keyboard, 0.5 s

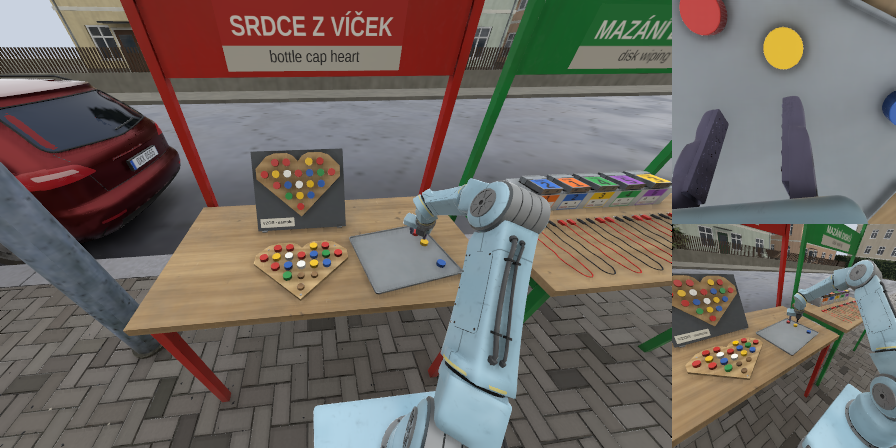R 348 588 672, 22 94 25, 77 -1 -64, 42. Base. Camera 659, 0 62 79, 100 0 0

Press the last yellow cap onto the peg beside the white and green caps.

> d34 f16 w12
